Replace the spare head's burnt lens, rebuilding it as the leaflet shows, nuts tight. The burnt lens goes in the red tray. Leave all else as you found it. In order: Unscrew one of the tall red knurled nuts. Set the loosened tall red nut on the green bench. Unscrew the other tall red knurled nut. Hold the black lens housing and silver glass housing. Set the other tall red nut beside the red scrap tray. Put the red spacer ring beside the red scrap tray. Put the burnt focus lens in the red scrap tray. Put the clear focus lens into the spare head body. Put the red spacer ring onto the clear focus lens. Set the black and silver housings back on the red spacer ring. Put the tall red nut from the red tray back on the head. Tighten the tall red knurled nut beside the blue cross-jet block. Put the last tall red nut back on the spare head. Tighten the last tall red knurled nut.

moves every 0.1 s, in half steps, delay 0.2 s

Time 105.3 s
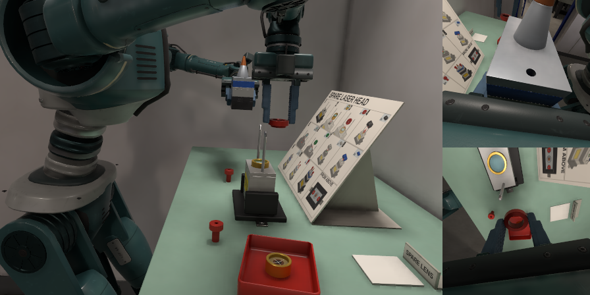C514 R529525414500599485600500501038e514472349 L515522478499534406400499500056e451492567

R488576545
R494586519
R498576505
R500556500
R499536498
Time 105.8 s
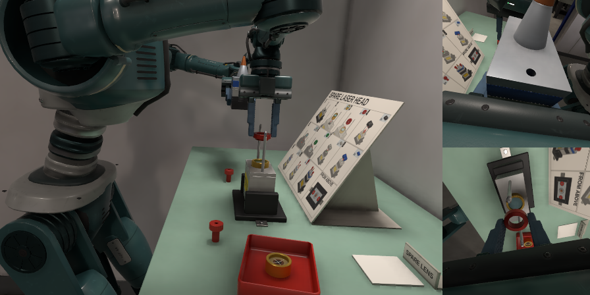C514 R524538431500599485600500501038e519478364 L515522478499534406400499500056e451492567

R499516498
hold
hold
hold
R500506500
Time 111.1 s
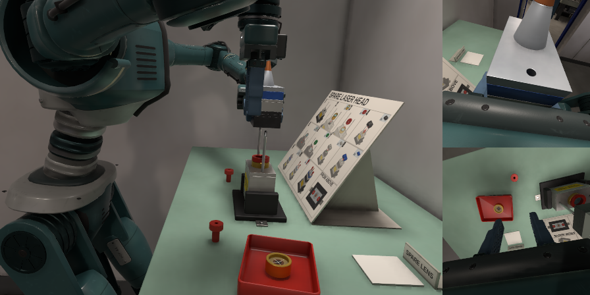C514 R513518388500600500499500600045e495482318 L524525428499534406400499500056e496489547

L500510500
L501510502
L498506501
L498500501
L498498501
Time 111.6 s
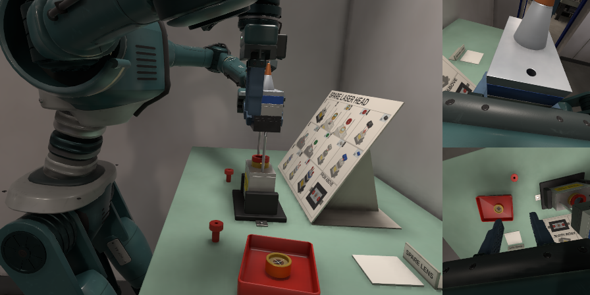C514 R513518388500600500499500600045e495482318 L524528428499534406400499500056e496491547

hold
hold
hold
R496506500500496500506 L498506501
R491516500500490500500 L498522501
R487532500500480500500 L498540501
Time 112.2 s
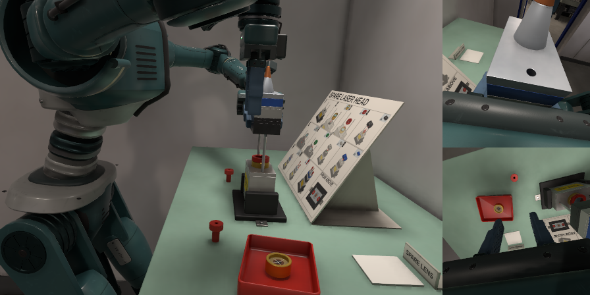C514 R513518388500600500499500600045e495482318 L524528428499534406400499500056e496491547

R480544501499470498500 L500550500
R477556503499464498500 L498552501
R475562504500462500500 L498546501
R472562504500460500500e494526492 L498538501
R472562504500460500500e494522494 L498534501
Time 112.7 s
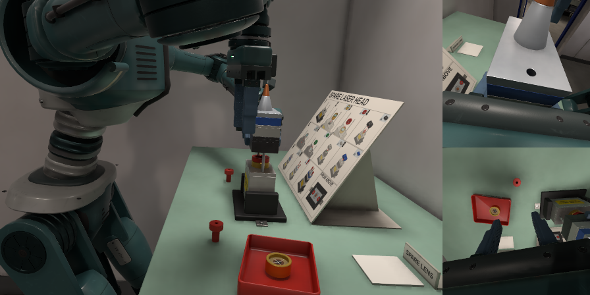C514 R510527388500600500479500598051e494487316 L524540428499534406400499500056e496500546

R474562503500460500500 L498528501
R477564503500460500500 L498520501
R481564503500460500500 L498508501
R486564503500462500500 L498500501
R491562500500464500500
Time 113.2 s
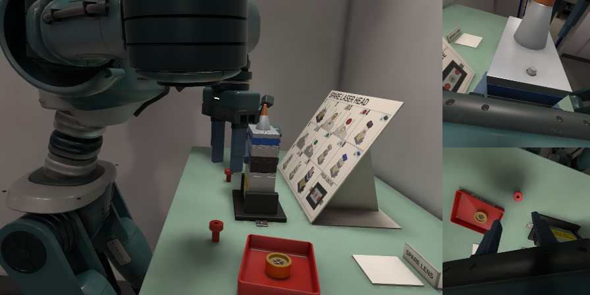C514 R503544389500600500446500584051e493494315 L524549428499533406400499500056e496507545

R496556500499466498500
R500540500499476498500
R500524500500484500500
R500510500
hold
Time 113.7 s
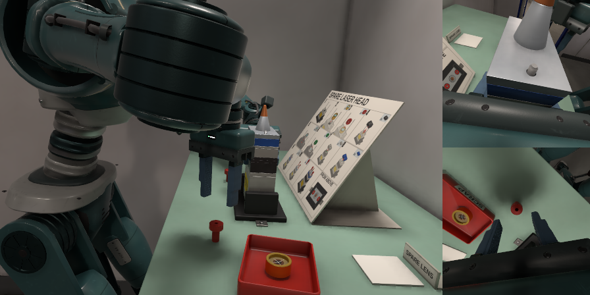C514 R501559389500600500423500564051e492502315 L524549428499533406400500500056e496507545

hold
hold
R500510500500500500492 L497504499502500499520
R498524501
R498544501
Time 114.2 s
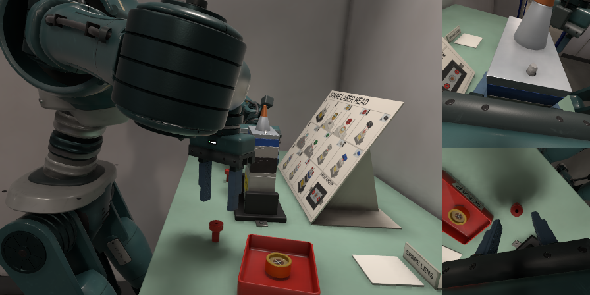C514 R501560389500600500421500562051e492502315 L524549428499533406400500500056e496507545

R500552500
R500546500
R499532498499500498471 L501500502
R500518500 L502496512
L502488529
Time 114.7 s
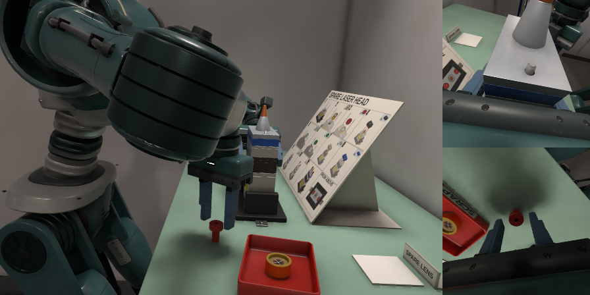C514 R501570390500600500421500562043e491507316 L524550428500534406400500500076e496507545

L500478555
L500470575
L501466586e438470549
R500498500 L500466584e438468545
R500488500 L498474564
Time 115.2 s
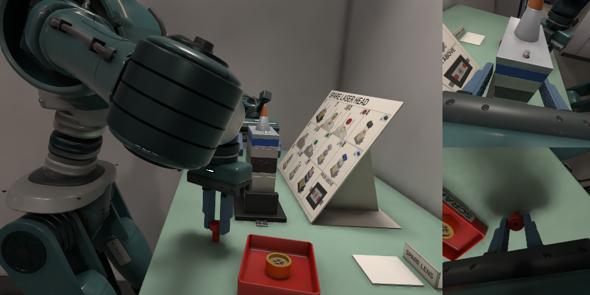C514 R501572390500600500421501562024e491508316 L524546438500534406400500500076e488504552

R500472500 L499484541
R500446500500498500500 L501492520
R500424500501496502500
R498404501e508450498
R497394499500496500500e507440496
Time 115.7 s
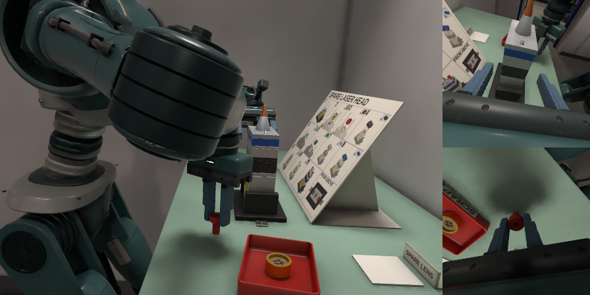C514 R501567390501600500421501561024e492506316 L524540452500533406400500500076e478500559

R498392501500496500500
R500392500500496500500
R503392505500496500500
R507394512498496501500
R522408532499494503500
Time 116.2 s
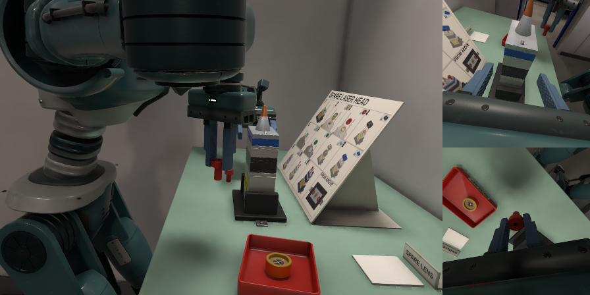C514 R501540390501600500419500558024e493492315 L524540452500533406400500500076e478500559

R540424553501494502500e550454559
R557454572500496500500e558466571
R564478581500496500500e560480581
R566494585500496500500e554490584
R566500585501496497500
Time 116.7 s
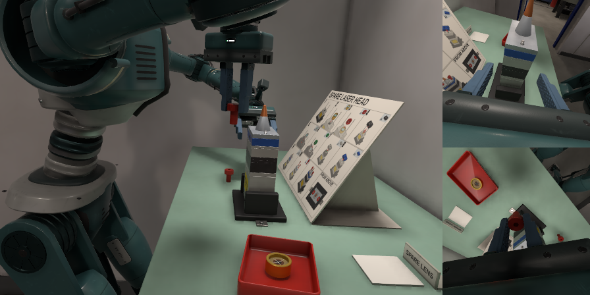C514 R508519399500600500416500555024e503480327 L524540452500533406400500500076e478499559

R557512572501496497500
R543520554
R525528530
R510528510
R501520502
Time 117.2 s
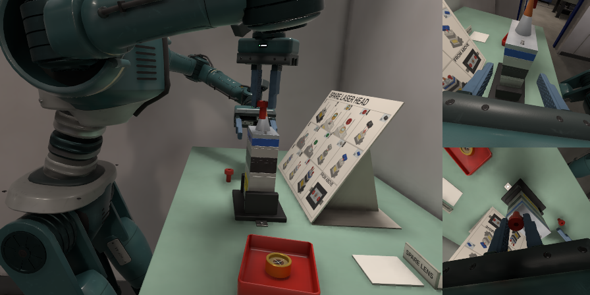C514 R523520418500600500414500552024e514479346 L524540452500533406400500500076e478500559

hold
hold
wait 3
R502500499
hold
hold
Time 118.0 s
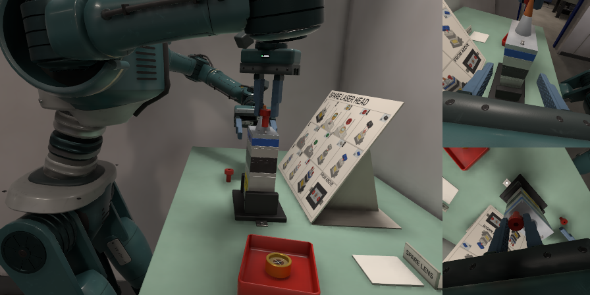C514 R524524420500600500414500552024e515481347 L524540452500533406400500500076e478500559

hold
R501506502
R504512503
R503516501
R500514500
R500508500
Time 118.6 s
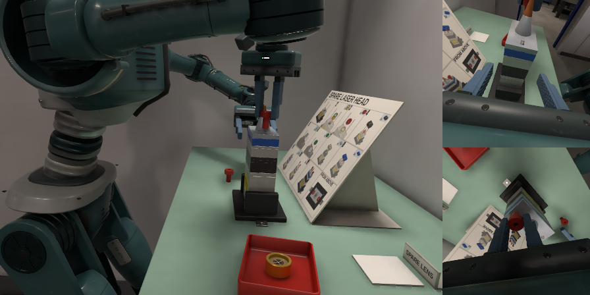C514 R525525420500600500414500552024e515482347 L524540452500533406400500500076e478500559

R500504500500508500500
R500504500500546500500 L501502502
R500504500500588500500
R500504500501612502500
R500504500503618501500e496484497
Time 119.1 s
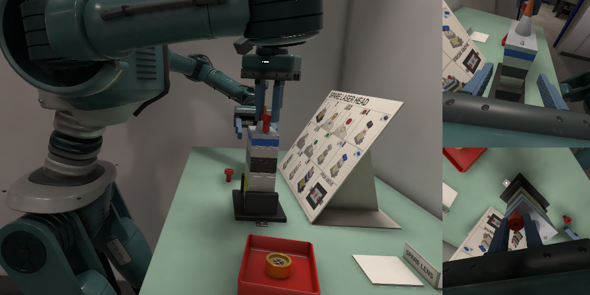C514 R525526420500600500421500562024e515483347 L524540452500533406400500500076e478500559

R500504500503618501500
R500504500503618501500
R498504501503618501500
R498504501503620501500
R498504501503618501500
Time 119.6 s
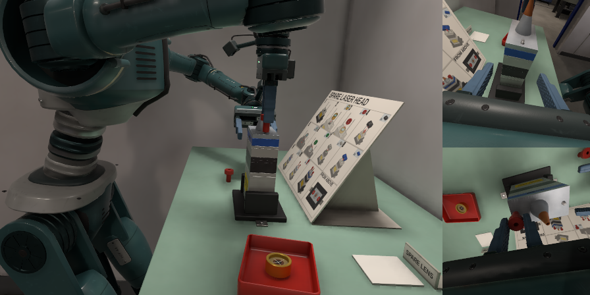C514 R525526420500600500511500599024e515479347 L524540453500533406400500500076e478500559

R499504503502618499500
R499504503502618499500e496484497
R501504502504618498500
R501504502504618498500 L500500500
R501504502502618499500e495480498
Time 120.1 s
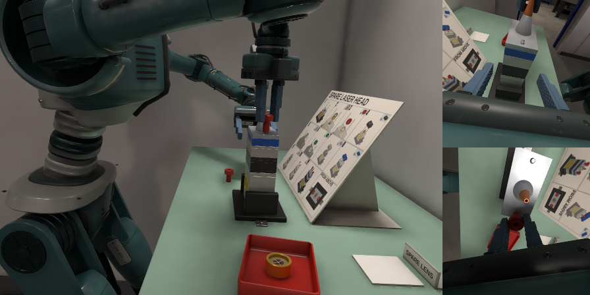C514 R525526420500600499592500540024e514476346 L524540452500533406400500500076e478500559

R501504502502618499500
R501504502502618499500
R501504502502618499500
R503504501502618499500
R503504501502618499500
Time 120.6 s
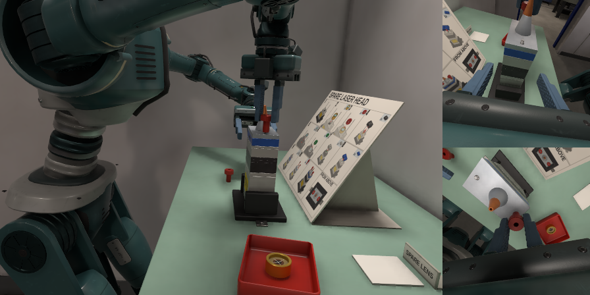C514 R524526420500600500580500440024e513471346 L524540452500533406400500500076e478500559

R503504501502620499500
R503504501502620499500e492476502
R503504501502618499500
R503502501502618499500
R504502500502618499500
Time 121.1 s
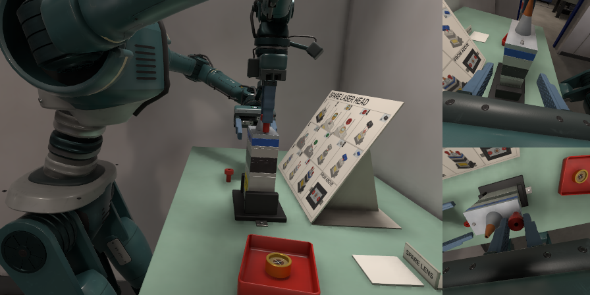C514 R524526420500600500488500401024e512467347 L524540453500533406400500500076e478500559

R504502500504618498500
R504502498504610498500
R504496498502572499500
R502490499
hold
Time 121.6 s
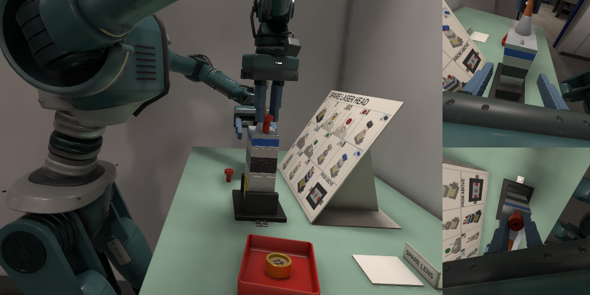C514 R524526420500600500409500458024e510462347 L524540453500533406400500500076e478500559

R502488499
hold
hold
R502488499501500497515
R502488499499500498509
R501494497500500500500
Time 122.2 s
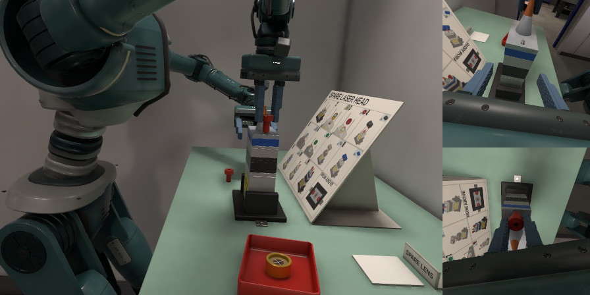C514 R524526420500600500405500470025e509461348 L524540453500533406400500500076e478500559

hold
R500502500500476500500
R498500501497430499500e504508500
R498500501497396499500
R500500500498384501500
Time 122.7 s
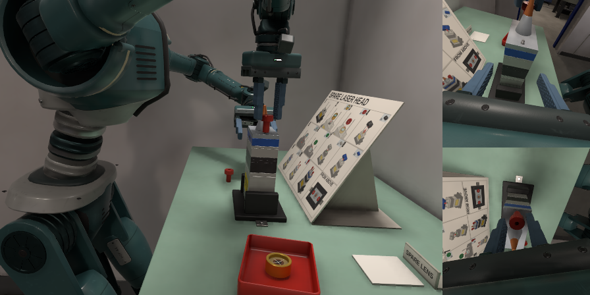C514 R525525420500600500409500459033e509461347 L524540453500533406400500500076e478500559

R500500500500384500500
R500500500500384500500
R500502500497384499500e506516499
R500500500497382499500
R501500502500382500500
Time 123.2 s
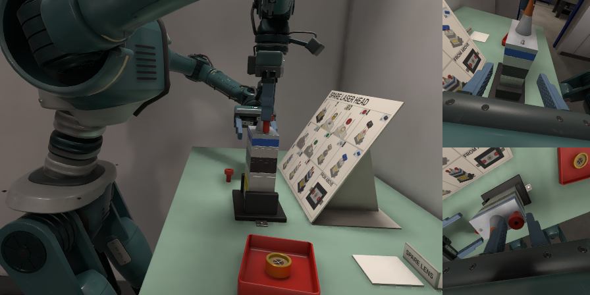C514 R525525420500600500488500401033e511466346 L524540452500533406400500500076e478500559

R500500500500382500500
R500502500497384499500
R500500500497382499500
R500500500498382501500e503510501
R500500500500384500500
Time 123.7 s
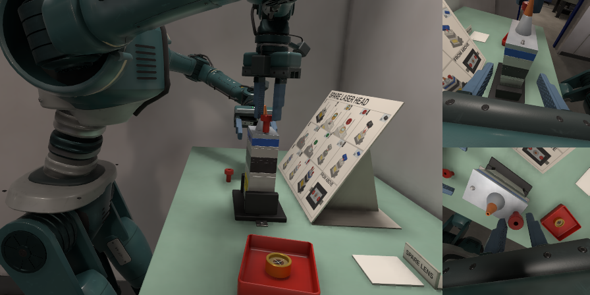C514 R525525420500600500580499440033e513471346 L524540452500533406400500500076e478499559

R500500500500384500500
R500500500500384500500
R500500500497384499500
R500500500497382499500
R498500501500382500500
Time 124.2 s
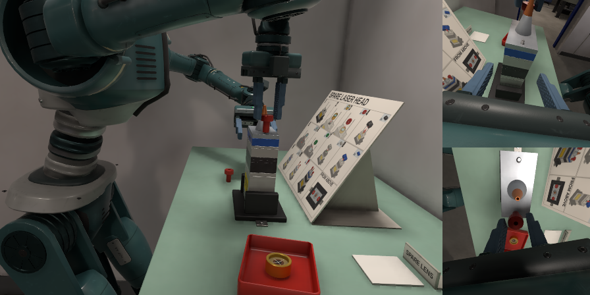C514 R525525420500600500592500539033e514476346 L524540453500533406400500500076e478500559

R500500500500384500500e502510499
R500500500499384498500
R500500500497384499500
R498502501498382501500
R500500500498384501500
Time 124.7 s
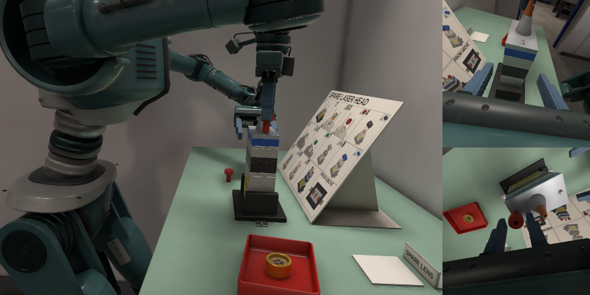C514 R525525420501600500512499599033e515479346 L524540453500533406400500500076e478499559

R500500500499384498500
R500500500499384498500
R500504500498408501500e501504502
R499508503498452501500
R499508503
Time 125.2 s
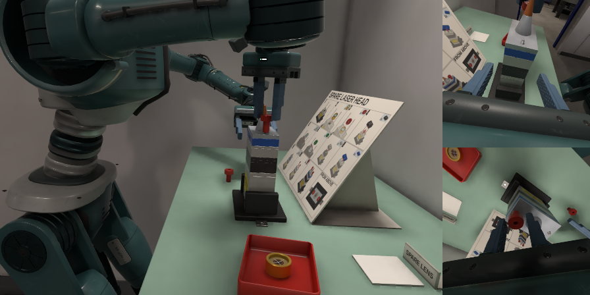C514 R525525420500600500421500561033e515483347 L524540453500533406400500500076e478499559

hold
hold
hold
R500500500500500500481
hold
hold
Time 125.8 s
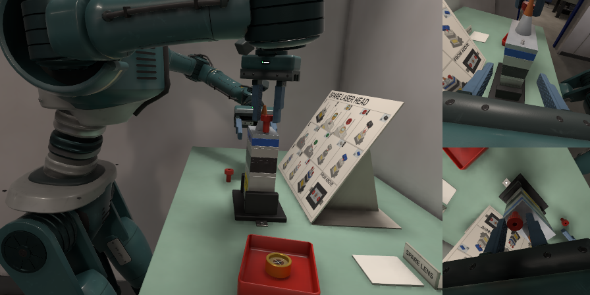C514 R524526420500600500414500552033e516483347 L524540452500533406400500500076e478499559

hold
R498500501500524500500
R498500501502570499500
R498500501502604499500
R496500502503616501500
